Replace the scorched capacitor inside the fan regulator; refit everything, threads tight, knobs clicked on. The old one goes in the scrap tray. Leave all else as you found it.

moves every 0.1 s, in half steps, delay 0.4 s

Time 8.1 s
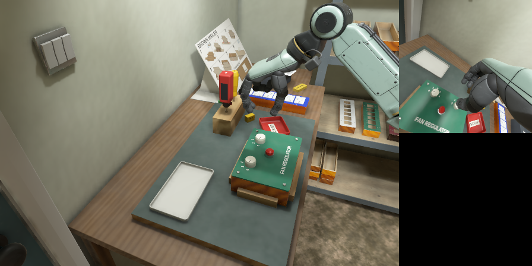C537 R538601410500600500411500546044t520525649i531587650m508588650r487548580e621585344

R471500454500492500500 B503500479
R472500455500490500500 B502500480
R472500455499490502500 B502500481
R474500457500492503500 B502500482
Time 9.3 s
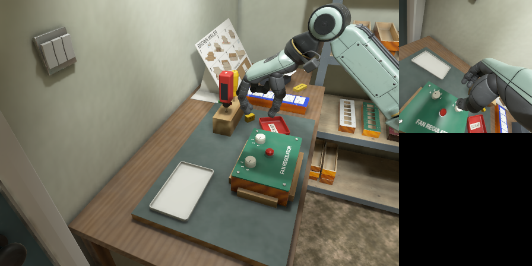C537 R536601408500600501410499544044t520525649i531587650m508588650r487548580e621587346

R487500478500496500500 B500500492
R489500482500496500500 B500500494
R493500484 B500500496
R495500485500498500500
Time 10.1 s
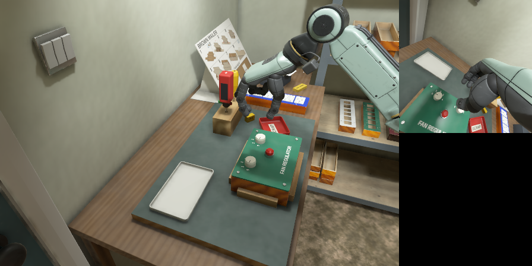C537 R534601406500600500410500543044t520525649i531587650m508588650r487548580e621587346

R503500487 B504500496
R503500484 B504500495
R503502481500498500500 B505500494
R503500479 B507500493
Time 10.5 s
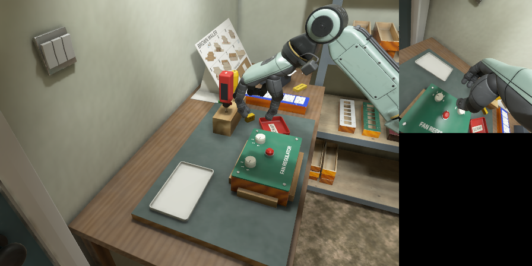C537 R533601405500600500410500543044t520525649i531587650m508588650r487548580e621587346

R502500476500498500500 B508500491
R499502473 B508500490
R499502467500496500500 B509500490
R500500463 B510500490
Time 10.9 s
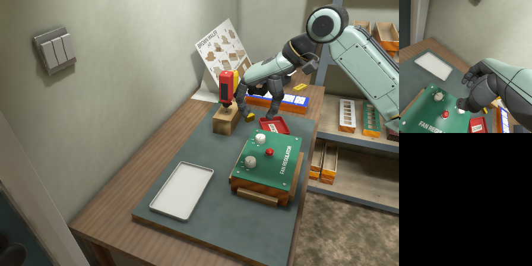C537 R534601406500600500409500543044t520525649i531587650m508588650r487548580e621588347

R498498459500496500500 B511500489
R496500455500496500500 B513500488
R496502455499496502500 B514500488
R495502454497494500500 B514500488
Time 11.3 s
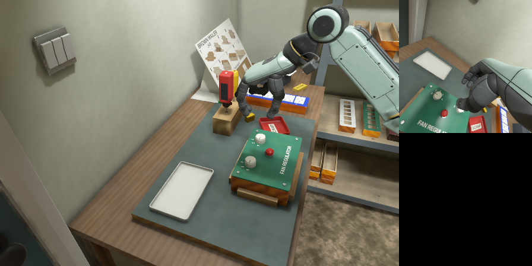C537 R535601407500600500410500543044t520525649i531587650m508588650r487548580e621589348

R495500451498494499500 B515500487
R496500446500494500500 B515500486
R496502446500494500500 B515500485
R495502444500494500500 B516500484
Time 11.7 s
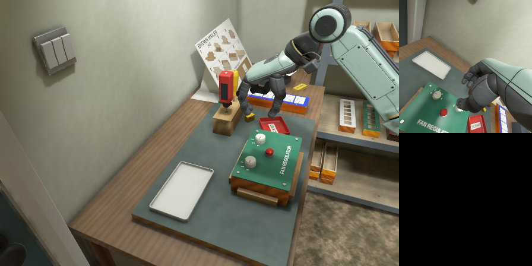C537 R535601407499600501410499544044t520525649i531587650m508588650r487548580e622591350

R495500444500494500500 B516500484
R494500442500494500500 B516499484
R494500440499494502500 B516499483
R494502440499494502500 B517499484
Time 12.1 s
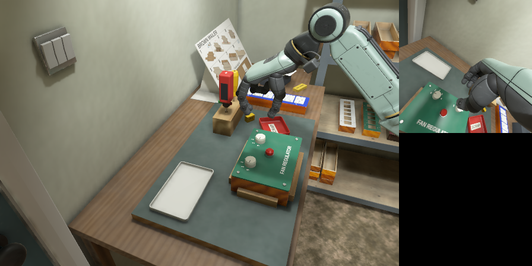C537 R535601408500600500410500544044t520525649i531587650m508588650r487548580e622592353

R492500441498492499500 B516499484
R490500441498492499500 B516499484
R486504446498494499500 B516499484
R487506450498494499500 B517499484
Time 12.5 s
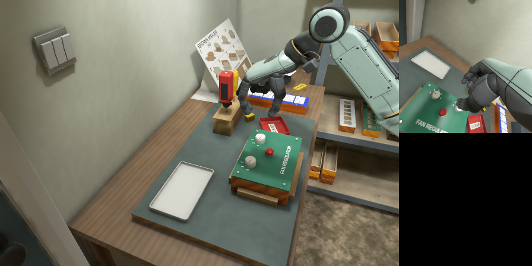C537 R536601408500600501411499545044t520525649i531587650m508588650r487548580e623594357

R488502446499492502500 B517499484
R492498438499492502500 B517499484
R492498435500494500500 B516500485
R491500440500494500500 B515500485
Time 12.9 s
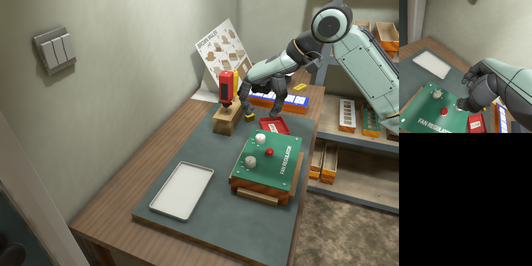C537 R536601407500600501411500545044t520525649i531587650m508588650r487548580e623595361

R488500446500494500500 B515500484
R490500450498494499500 B515499484
R492500448497494500500 B515500485
R493500447499494502500 B514500487
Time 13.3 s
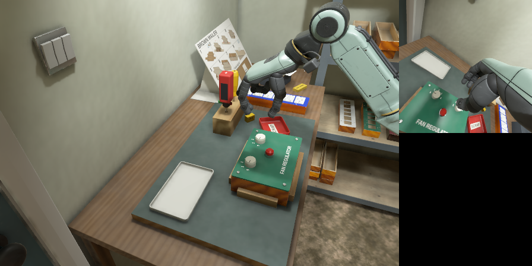C537 R536601408500600501411499545044t520525649i530587650m508588650r487548580e624596365

R492500448500492500500 B513500487
R490500453500494500500 B512500487
R492500457500496500500 B511500488
R492500459500494500500 B511500488
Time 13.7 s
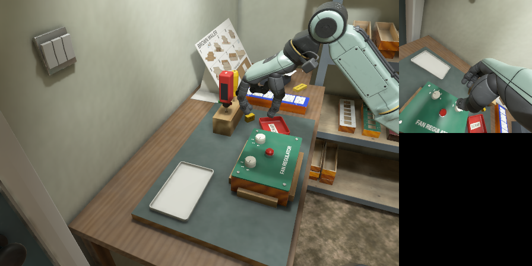C537 R535601408500600500411500545044t520525649i530587650m508588650r487548580e625597369

R494498461 B510500489
R494500464497496500500 B509500491
R494500466497494500500 B508500492
R493500471500496500500 B507500492
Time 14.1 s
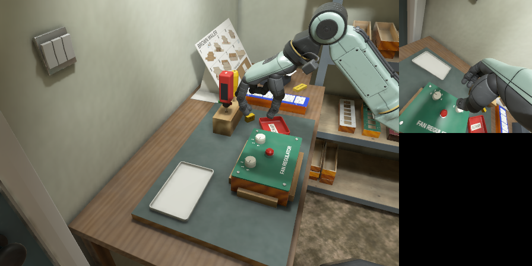C537 R535601407500600501410499544044t520525649i530587650m508588650r487548580e627598373

R495500475500498500500 B506500493
R495500478500496500500 B506500494
R496498480 B505500495
R497500485500498500500 B503500496
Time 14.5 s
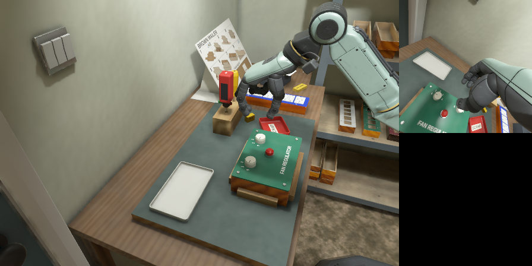C537 R535601407500600500410500543044t520525649i530587650m508588650r487548580e627598375

R498500487 B502500497
R498498490500498500500
R498498493
R497500495
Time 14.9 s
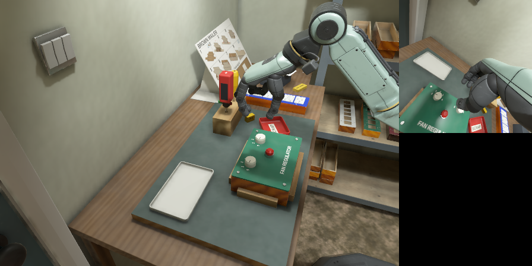C537 R534601406500600501410500543044t520525649i530587650m508588650r487548580e627598377

hold
hold
hold
R495528490t500497500i500503500m500503500
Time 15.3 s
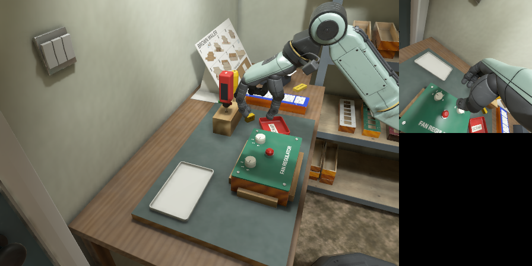C537 R534601405500600501410500543044t520525649i530587650m508588650r487548580e627598377

R490560478
R488580471
R486588470500498500500
R485588471
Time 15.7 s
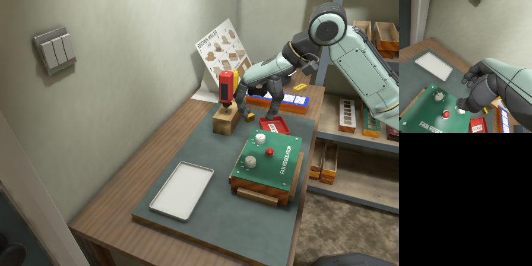C537 R533602405500600501410499543044t520525649i530588650m508588650r487548580e627598377

R488580477
R493566486
R500552494
R501528498
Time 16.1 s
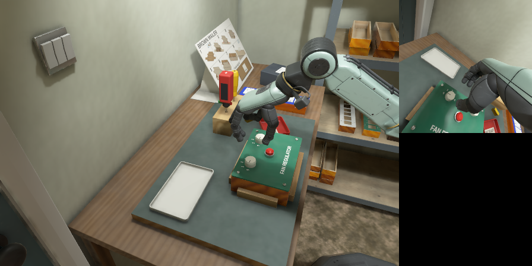C537 R530620399501600500409501542049t519522649i531590650m508591650r487548580e634599374

R500508500
R500500500
hold
hold
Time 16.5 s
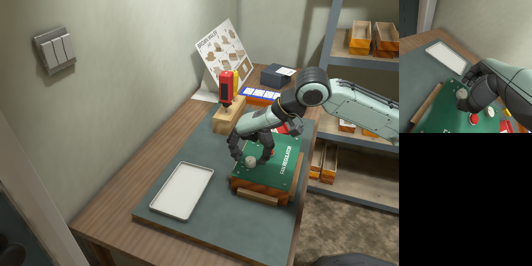C537 R529633396501600500409501542050t519522649i531590650m508591650r487548580e639600372

hold
hold
R500498503
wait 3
R500506503t500505500i500497500m500497500
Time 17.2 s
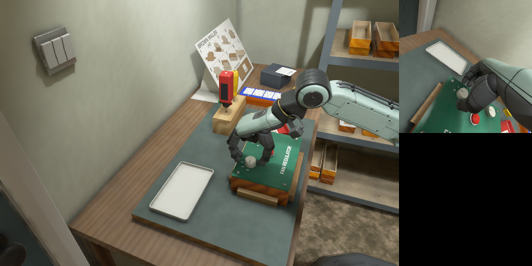C537 R529633396500600500409500542050t519522649i531590650m508591650r487548580e640600372

R502514504t500506500i500495500m500495500
R502516504t500506500i500495500m500495500
R502512501t500505500i500495500m500495500
Rt500504500i500495500m500495500
Rt500504500i500495500m500495500
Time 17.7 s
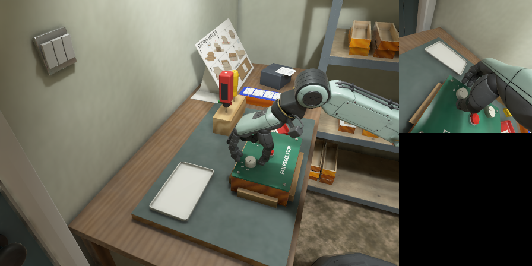C537 R529634397500600500409500542046t520524649i531589650m508589650r487548580e640600372

R500502500t500505500i500495500m500495500
Rt500505500i500495500m500495500
Rt500501500i500495500m500495500
Ri500495500m500495500
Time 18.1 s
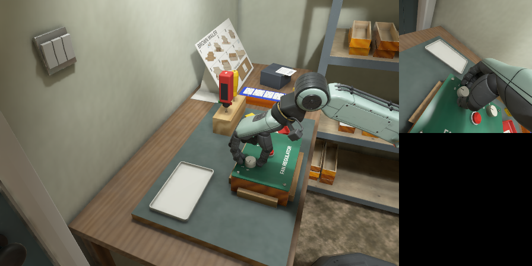C537 R529636397500600500409500542034t520530649i531582650m508582650r487548580e640600372

Rt500503499i500499500m500499500
Rt501520495i499493498m500494497r500500498
Rt503536488i498486495m499487494r500500496
Rt505546480i497479492m499481490
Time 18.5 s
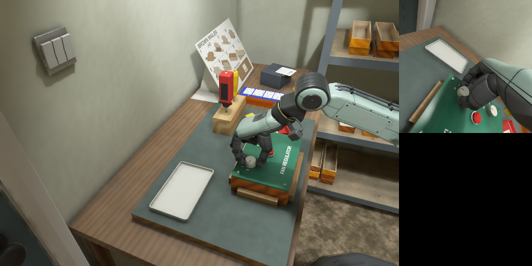C537 R529636397500600500409500542027t520531649i531577650m508577650r487548580e640600372

R503500500504498508500r500500496
R507498498505498515500t506544480i497478491m499480490r500500497
R510498495507500516500t505543481r500500497
R512496495509500518500r500500497
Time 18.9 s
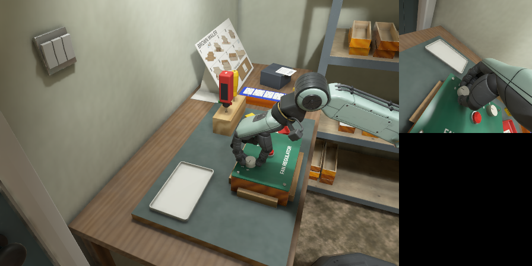C537 R530636397500600500409500542022t519534649i531575650m508575649r487548577e640600372

R510496495509500518500
R508498496507500516500t506542481i495477491m499479490r500501497
R507498498
hold
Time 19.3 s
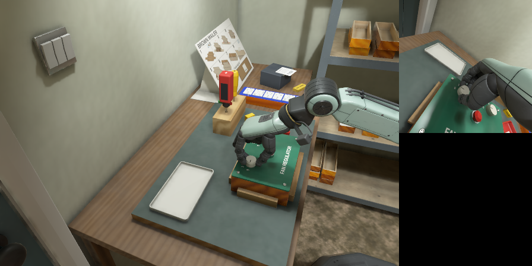C537 R530636396490599504409489541021t519536648i532575650m508576649r487548573e647601371

Rt506541482i495475490m499478489r500501498
hold
Rt505538484i496478492m499480491r499501498
R500496500498502496500t505533488i497481493m499483493r499502499
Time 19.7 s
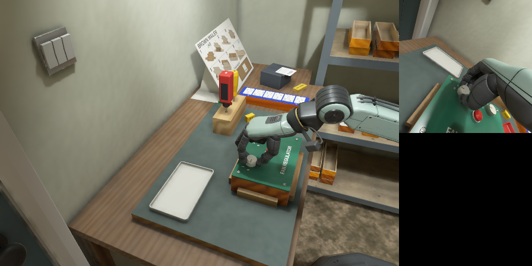C537 R531635396482598508411480540021t519537648i532577650m508576650r487549570e654601370

R496494502495502490500t504528490i498482494m500485494
R496492502493500486500t503526491i498484495
R495492503495500485500t503525492m500487495
R492488504495500485500t502524493i497485495m499488495
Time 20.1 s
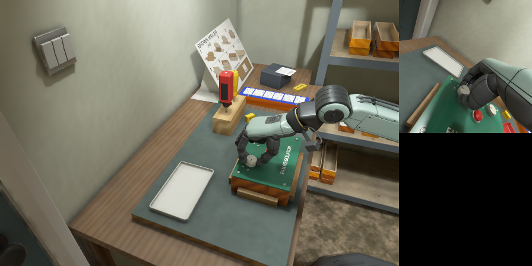C537 R531635396483598508410481540021t519537648i531577650m508576650r486551568e654601370

R490480505493500486500t502523493i497486495
R482468509495500490500t502523493i498487496m500490496
R470464517498500493500i498488496
R446478533498500496500t502523493
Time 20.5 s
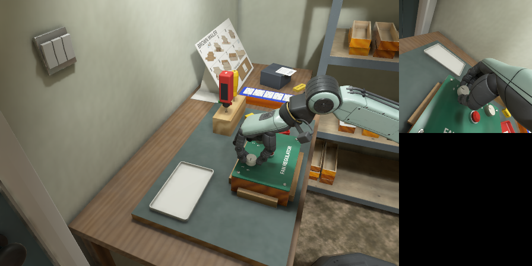C537 R530634397493600503409493541022t520535649i531576650m508575650r486552567e647601371

R425496549
R415508554t502522494m499491497
R415514554i498489497
R419524549
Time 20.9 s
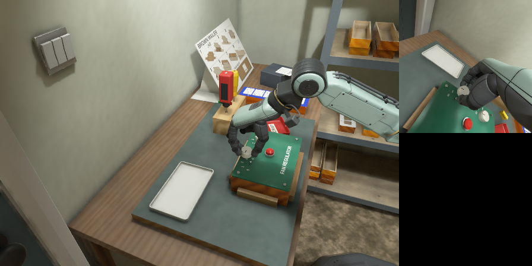C537 R525627399500600500409500542022t520534649i531575650m508575649r486552567e636600373

R424536546
R437554541
R449568533
R470570519
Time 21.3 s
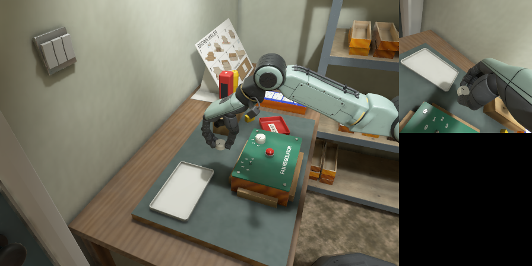C537 R507630411501600499409502541022t520534649i531576650m508575650r486552567e617595380

R489560507
R497546500
R501536498
R501520498
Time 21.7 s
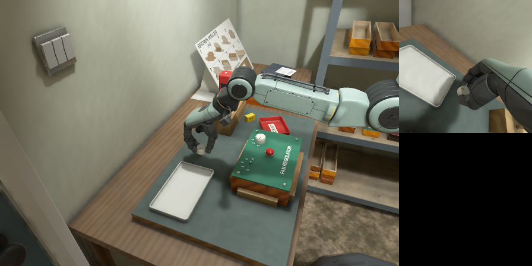C537 R493642419502600499409502541022t520534649i531576650m508575650r486552567e605589385

hold
hold
hold
Rt501511497i499494498m500495498
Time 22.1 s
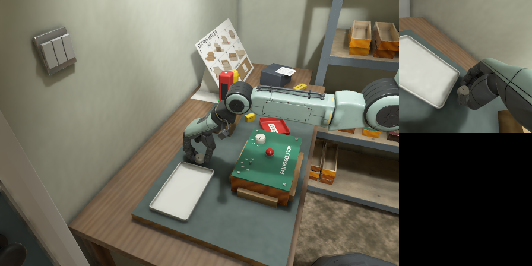C537 R493652420501600500409501541022t520534649i531576650m508575650r486552567e603588386

Rt500499500i500499500m500499500
Ri500501500m500501500
hold
Rt500501500i500501500m500501500
Rt500499500i500501500m500501500
Rt500496500i500505500m500505500r500500501
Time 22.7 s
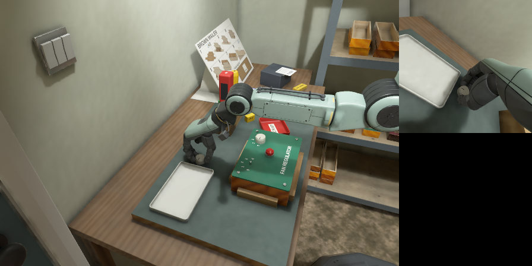C537 R493652420500600500409500541024t520533649i531576650m508575650r486552567e604588385

Rt500492499i499509499m500510499r500498505
Rt500490499i500510499m500511499r500499506
Ri500508500m500509500r500499506
Rr500499506
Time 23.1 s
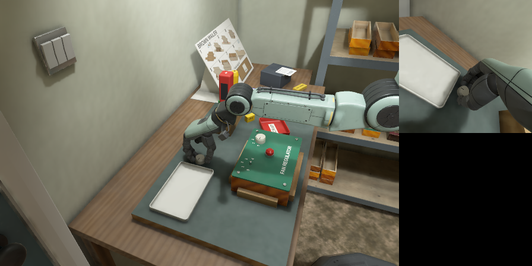C537 R493652420500600500409500541027t520532649i531578650m508577650r486552567e604588385

Rt500499500r501498505
Rr501498504
hold
R502482501
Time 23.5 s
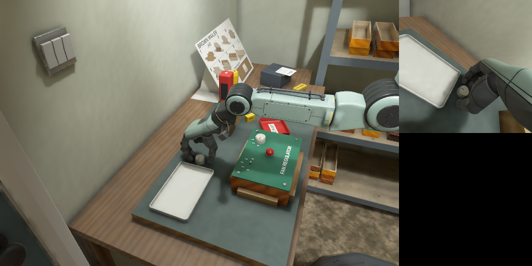C537 R493652420500600500409500541047t520522648i531589650m508589649r486551573e604588385

R502448501r500500501
R503418500
R508402499
R533412502
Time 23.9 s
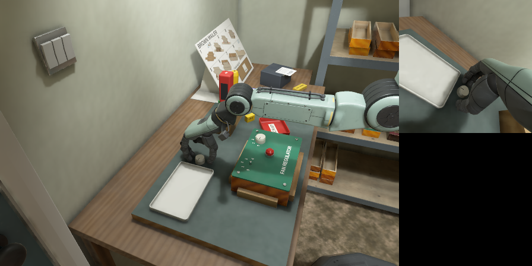C537 R493652420500600500409500541050t520521648i531590650m508591650r487548579e604588385

R569438506
R596468508
R609486508
R611496508
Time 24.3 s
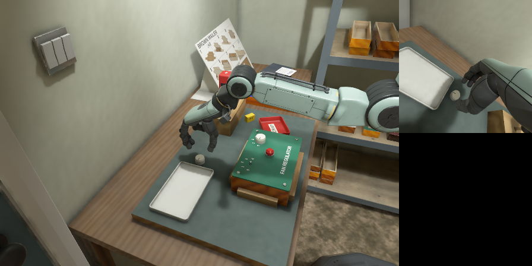C537 R493639420500600500409500542050t520521648i531590650m508591650r487548580e604589385

R611500508
R607502510
R600504509
R577516505
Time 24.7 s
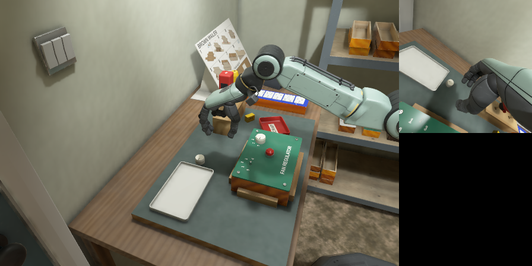C537 R512627421499600500409499542050t520521648i531590650m508591650r487548580e619595383

R541538501
R514540502
hold
R500504500
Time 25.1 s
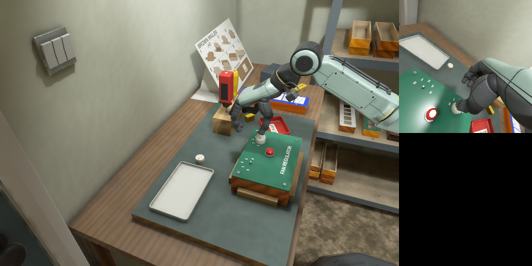C537 R536627423499600500409499542050t520521648i531590650m508591650r487548580e637600377

hold
hold
hold
hold
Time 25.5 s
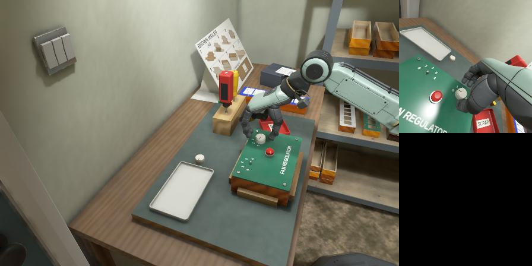C537 R541633423500600500409500541050t520521648i531590650m508591650r487548580e642600375

R501508498t500501500i500498500m500499500
R503516497502500501500t500505500i500495500m500495500
R504518498i500495500
R502512501i500495500m500495500
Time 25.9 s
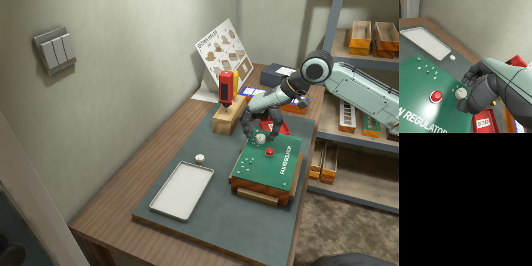C537 R541633423500600500409500541050t520521648i531590650m508591650r487548580e642600375

R500506500t500503500i500495500m500495500
Rt500503500i500495500m500495500
Rt500504500i500494500m501495500
Rt500504500i500494500m501495500
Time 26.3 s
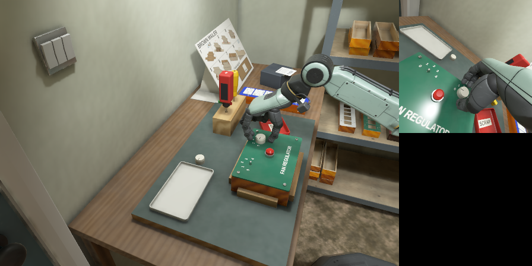C537 R542636423500600500409500541043t520525648i531586650m508587650r487548580e644600374

Rt500504500i500494500m500495500
Rt500504500i500494500m500495500
Rt500505500i500499500m500498500
Rt500505500m500501500
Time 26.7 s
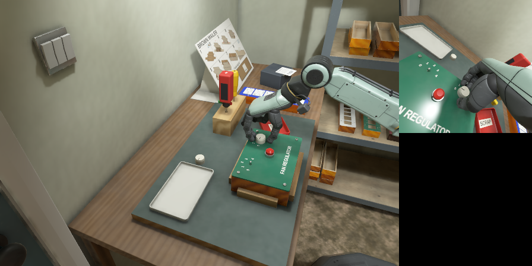C537 R542636423500600500409500541035t520527648i531580650m508581650r487548580e644600374

Rt500508498i499494498m500496498r500500499
Rt502524492i498485495m499487494r500500497
R504502498503500505500t504538485i497477492m499479491r500500496
R508498496507500514500t505541483i496476491m498479490r500500496
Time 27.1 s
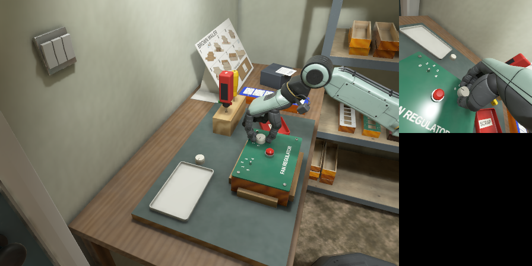C537 R541636423500600500409499542026t520530649i531575651m508576650r487548580e644600374

R512498495507500516500t504541483m498478490r500500496
R515498495509500518500t505540483i495477491r500500497
R514498496509500518500i496475490r500500497
R513498498507500516500m501477489r500501497
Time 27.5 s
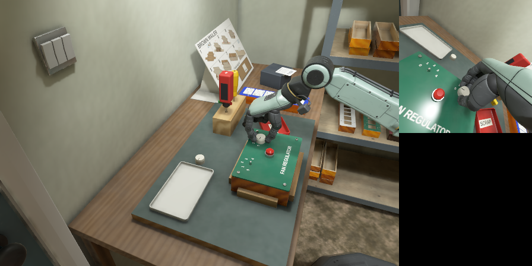C537 R542636423498600501409498542022t520534648i532574650m508576649r487548577e645601373

hold
Rt505538484r500501497
hold
Rm497475488r499501498
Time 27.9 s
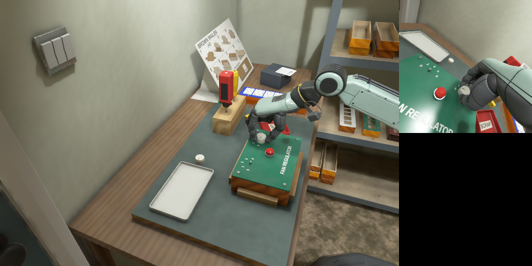C537 R543635422485599507410484541020t519536648i531575651m506576650r487548573e654601368

Rt506535486i494478491m497478490
R504498498498500493500t505529489i494481492m497481491r500502499
R500496500493500486500t505525491i495483493m498483492r500502499
R499494502493500484500t504523493i496484494m499485493r500501499
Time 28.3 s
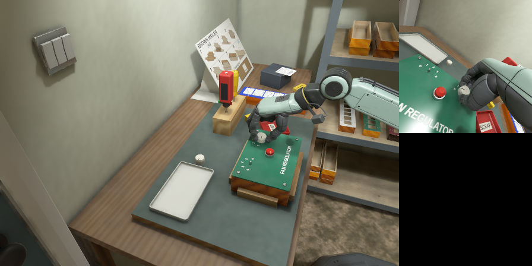C537 R543635422481598509411479541020t519536648i533573650m510577650r487550569e656600367

R497492503493500484500t504521494i497484495m500485494
R496486502493500484500t503520494m500486494
R495478503493500484500t503520494i498486495m500488495
R482468509t502520494
